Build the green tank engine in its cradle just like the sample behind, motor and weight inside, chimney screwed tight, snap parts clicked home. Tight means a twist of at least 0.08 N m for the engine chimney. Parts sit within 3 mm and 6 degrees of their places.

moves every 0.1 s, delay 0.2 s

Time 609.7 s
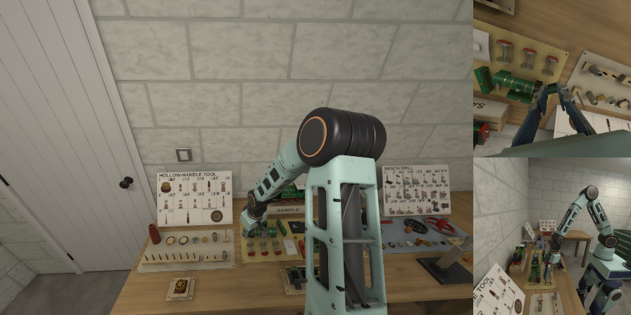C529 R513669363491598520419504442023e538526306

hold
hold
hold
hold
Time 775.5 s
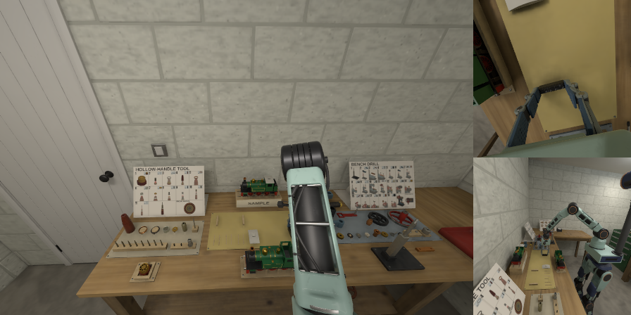C529 R570677378500600501495499600059e537547326

R494451471498501501500
R494459474498501501500
R495467476
R494479472
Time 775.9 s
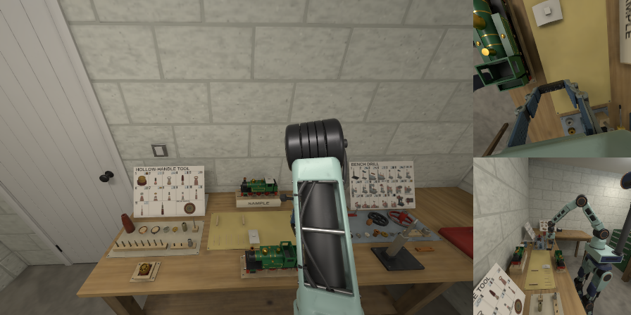C529 R568657367500600501496499600059e533530311

R492489466
R491497461499501500500
R492501461
R494509471
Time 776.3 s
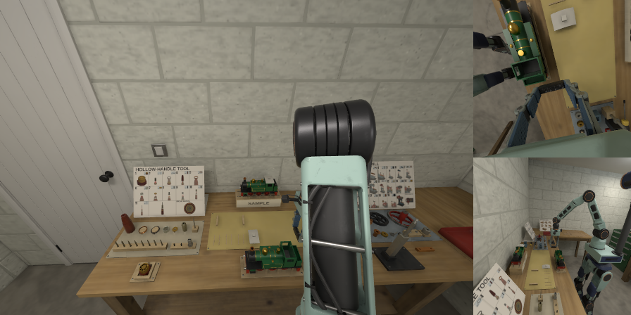C529 R565653354500600501496499600059e532522299

R497516484
R498518494
R499514499
R500509500499500500500
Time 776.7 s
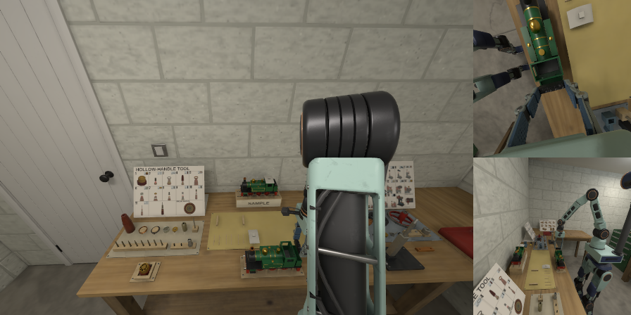C529 R563658345500600500497500600059e532521297

R500506500
R500504500
hold
R500501500
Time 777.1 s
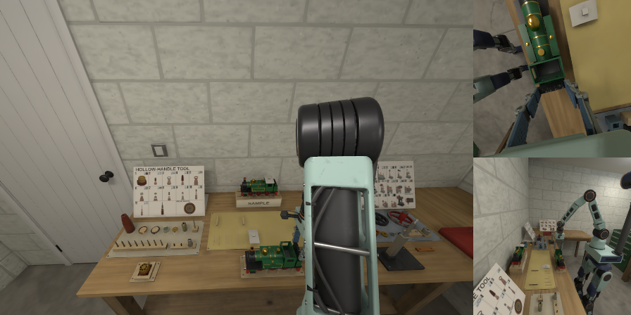C529 R563661345500600499497501600059e532523300

hold
hold
hold
hold
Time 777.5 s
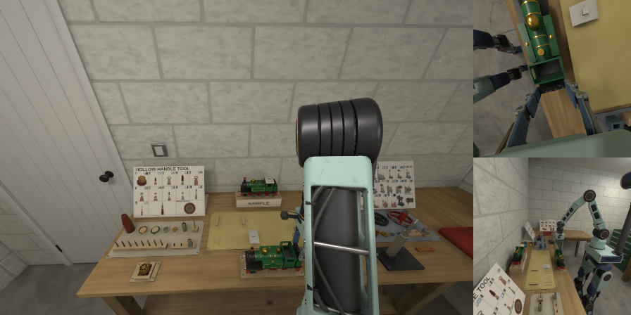C529 R563662345500600499497501600059e533523300

R500501500
R499503500501501500500
R499505500
R500506499
R500506500
R500505500
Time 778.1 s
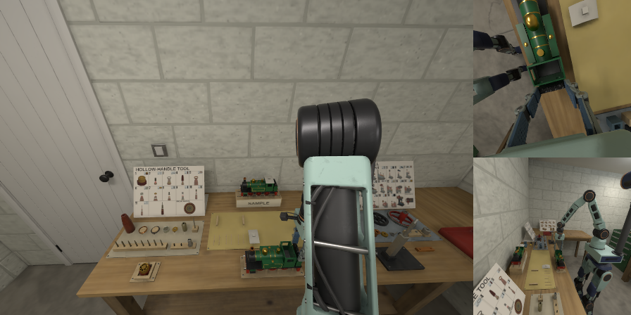C529 R563664345500600500498500600059e533524302

R500504501
R500505500
R500504500
R500502500
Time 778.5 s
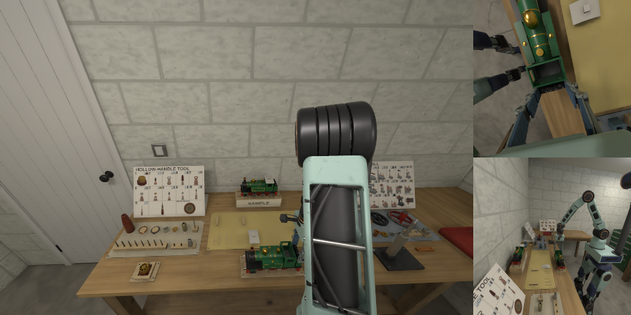C529 R563666345500600500498500600059e533525303

R500500500
hold
hold
hold
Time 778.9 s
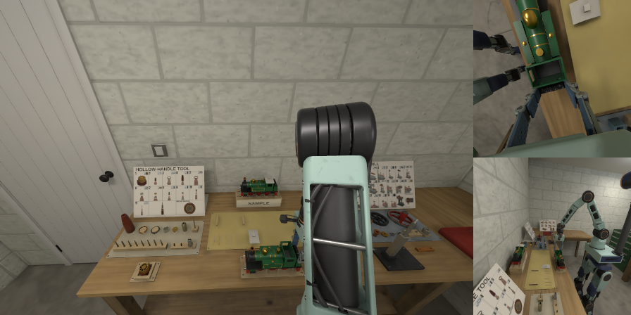C529 R563666345500600500498500600059e533525303

hold
hold
R500500500500500500510
R500500500500500500507
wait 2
R500493500
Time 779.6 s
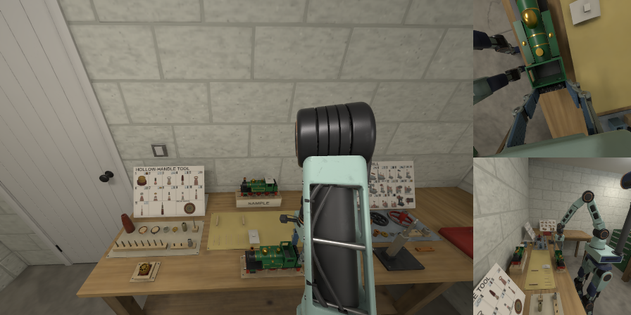C529 R563666345500600500498500600067e533525303

R500479500
R498472501500498500461
R494479504500496500500
R487489510500489500500
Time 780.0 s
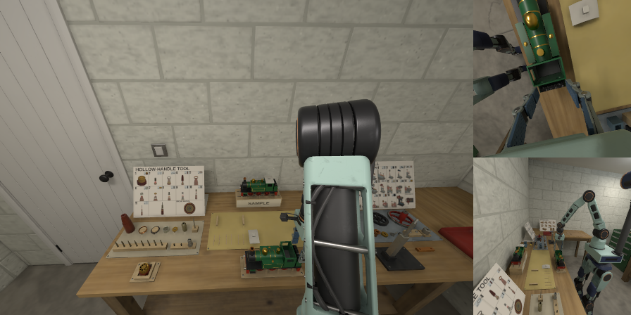C529 R563660345500600500497500600065e532521297

R478492519499476499500
R470492524499466499500
R466495526500462500500
R467497526500463500500
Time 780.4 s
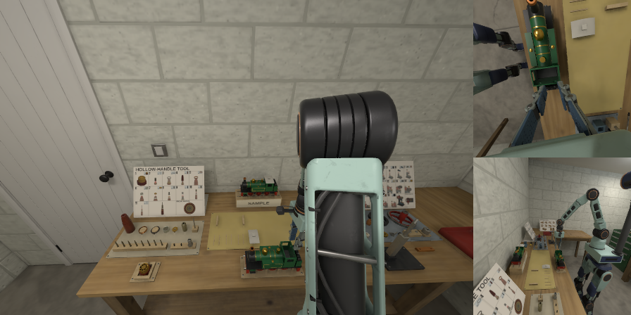C529 R555654351501600500471500596028e529521297

R469499525500465500500
R470505524500466500500
R473515522500468500500
R474526522500469501500
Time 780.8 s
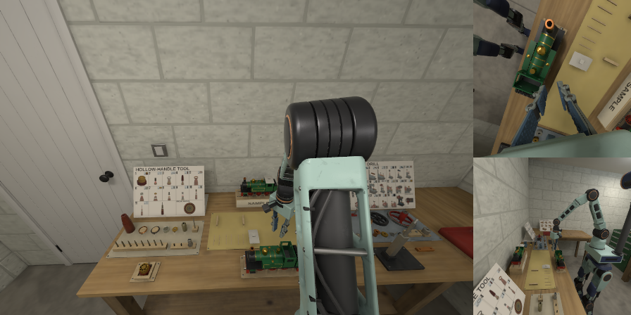C529 R541654362501600500425501566028e527524301

R470536525501466501500
R470540525501466500500
R473537521501470500500
R480529515501478501500
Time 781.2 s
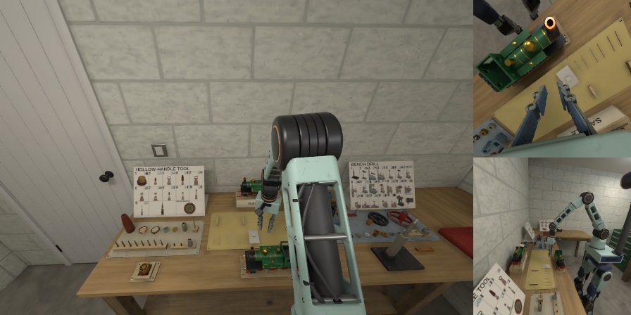C529 R529666373501600499402501521028e525534314

R489521509501489501500
R495512504501497500500
R498507502
R500504501
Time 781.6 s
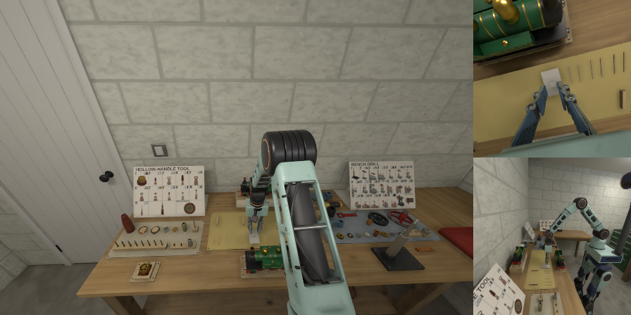C529 R521678378500600500400500494028e524541322

R501503500
R500502499
hold
hold
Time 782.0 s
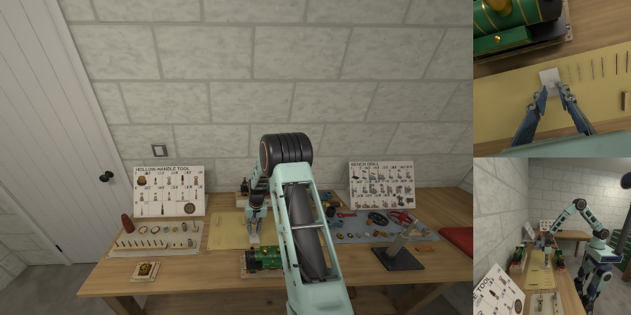C529 R521680379501600500400501494028e524542322

hold
R501506500
R502512500500501501500
R501512500
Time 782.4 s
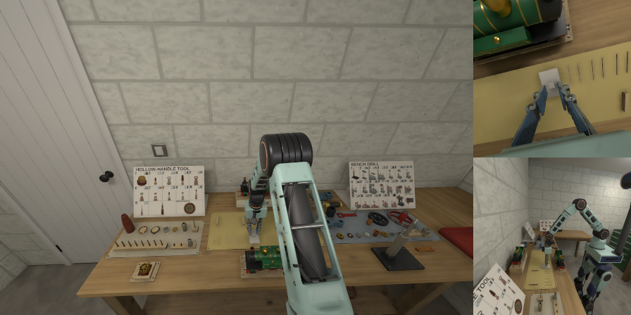C529 R521681379501600500400501494028e524542323

R500509500
R500505500
hold
hold
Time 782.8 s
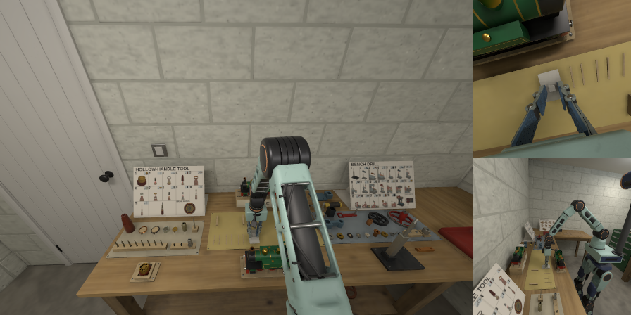C529 R522685378500600500400500495028e525545325

R500500500500500500479
hold
hold
hold
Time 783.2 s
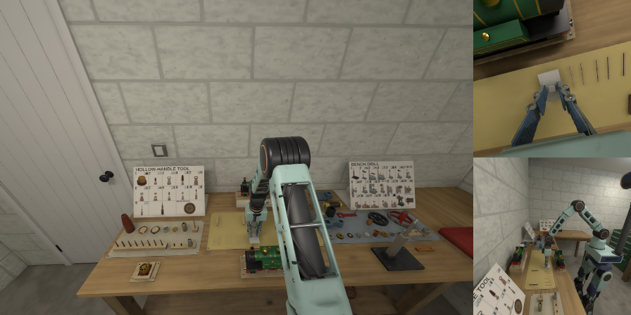C529 R522685379500600500400500495019e525545325

hold
hold
hold
hold
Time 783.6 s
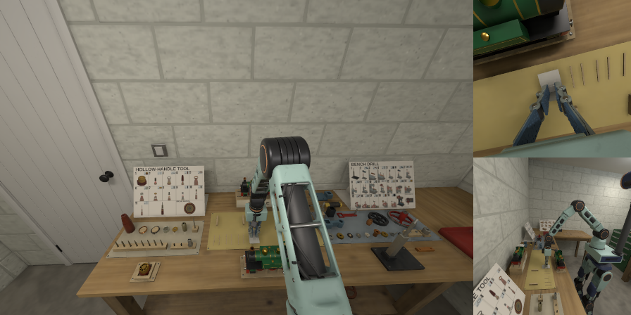C529 R522685379500600500400500495015e525545325

R500497500
R501491498
R508472492
R515454485
R519446480
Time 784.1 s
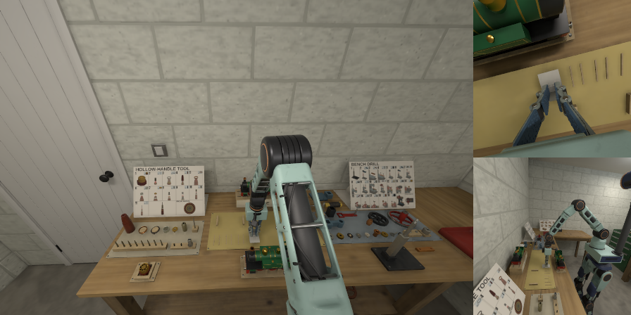C529 R523679377500600500400500495015e526541321

R519450479
R518454480498501499500
R518457480
R519470479
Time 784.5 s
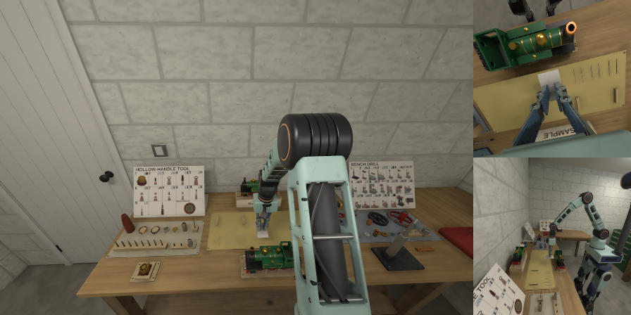C529 R531657369500600501400500495015e530526305

R521483478
R526495472
R532502466499501500500
R532506467
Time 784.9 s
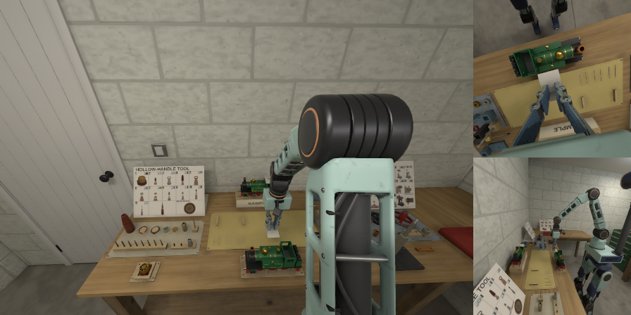C529 R541648358500600500400500496015e534519293

R526508473
R516509483
R508508491
R504507496
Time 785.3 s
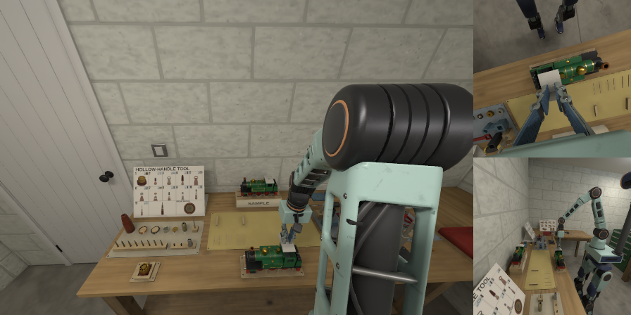C529 R552651347499600500400499496015e538517288

R502506499
R500504500
R499502500
hold
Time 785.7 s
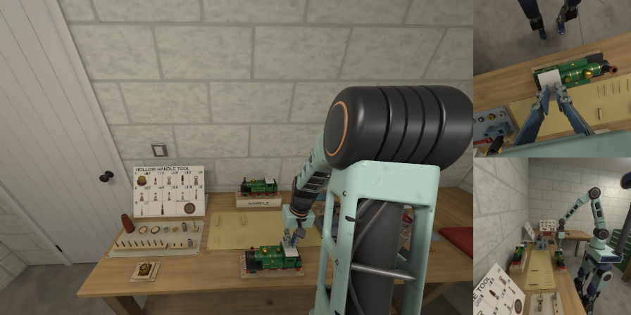C529 R553654345500600499400500496015e538518290

R500501500
hold
hold
hold
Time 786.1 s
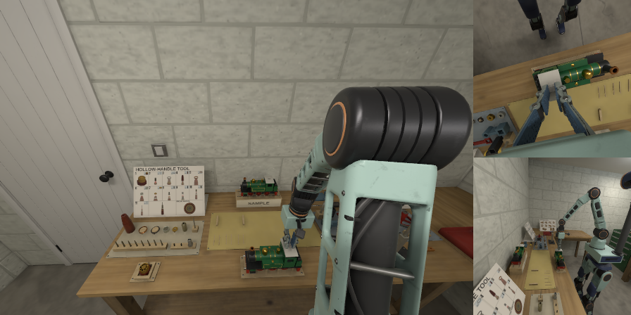C529 R553654345500600499400500496015e538518290

R500500499500501500500
R500501499
R500502499
R500504499
R500504500
R500504500
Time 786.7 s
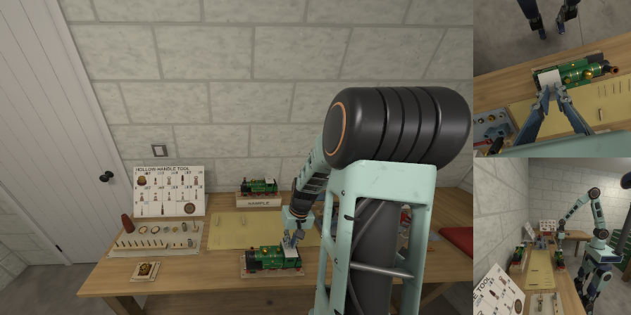C529 R553655345500600499400500497015e538518291

R499504500
R499504500
R500503500
hold
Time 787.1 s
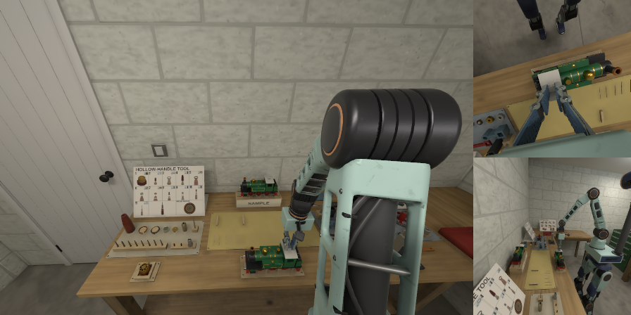C529 R552657345500600499400500497015e538519292

hold
R500504500
R500507500
R500509500
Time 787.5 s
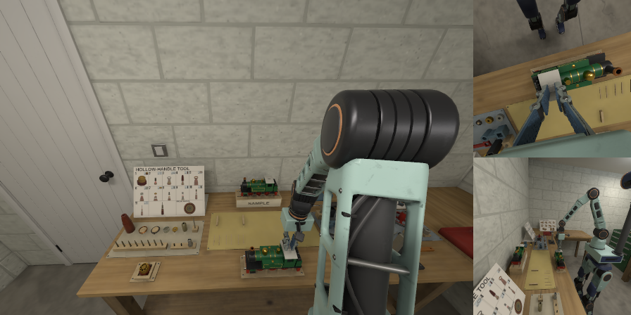C529 R553657345500600500400500497015e539519292

R500511500
R500511500
hold
R500506500
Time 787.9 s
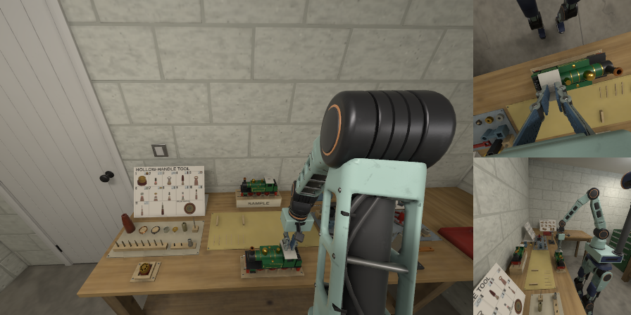C529 R553658346500600500400500497015e539519293

R500501500
R500499500
hold
hold
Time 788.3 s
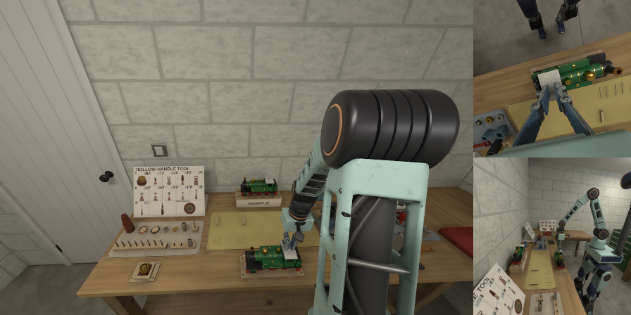C529 R553657345500600500400500497015e538519292

R500500500500500500510
R500500500500500500507
hold
hold
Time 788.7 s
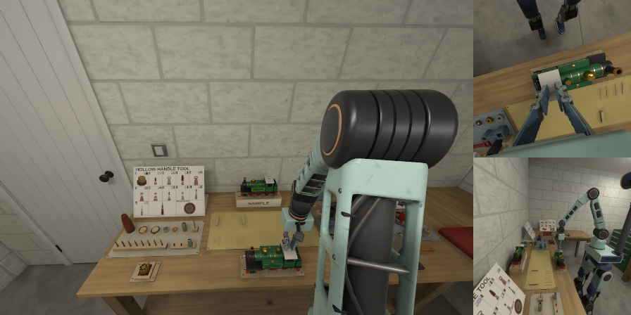C529 R553657345500600499400500497022e538519292

R500499500
R500494500
R500486502500501500538
R500473514
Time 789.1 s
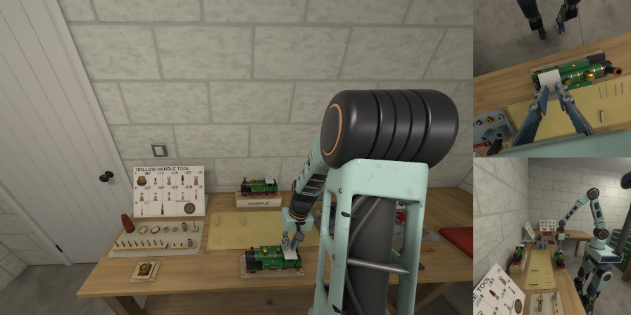C529 R553656345500600499400500497022e538518291

R499463527
R499462530
R499467527
R500477519
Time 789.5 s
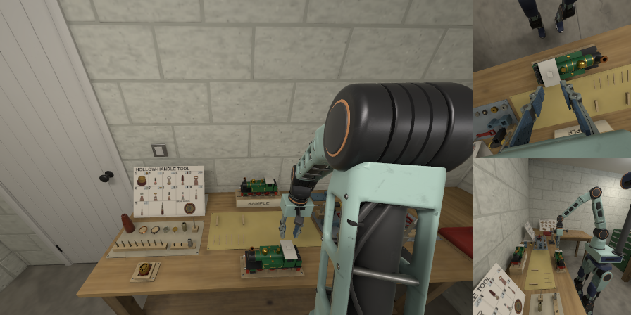C529 R552642354500600500400500498056e537517288

R500487511
hold
R499501501
R500503501
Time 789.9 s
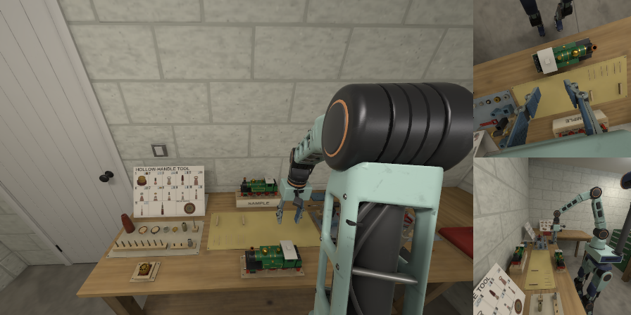C529 R552635360500600499400500498060e537517288

hold
R500501500
hold
hold
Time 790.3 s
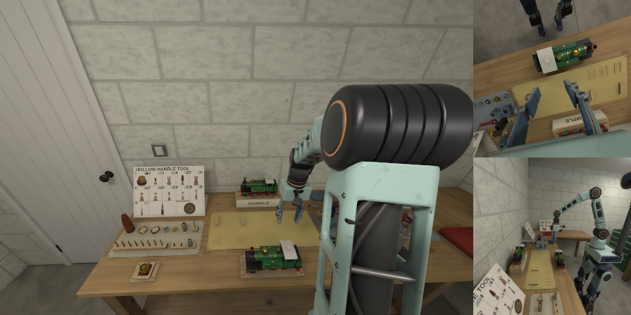C529 R552636360500600499400500498060e537517289

hold
hold
hold
hold
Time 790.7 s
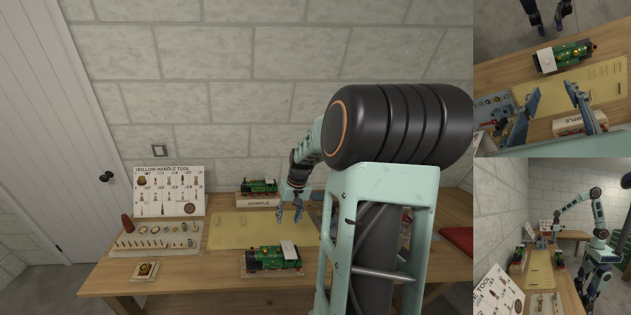C529 R552636360500600499400500498060e537517289

hold
hold
hold
hold
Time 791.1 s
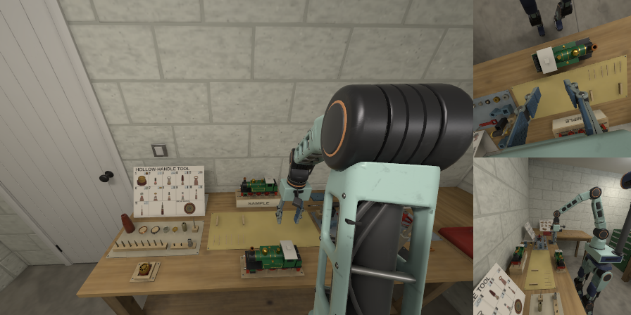C529 R552636360500600499400500498060e537517289

done
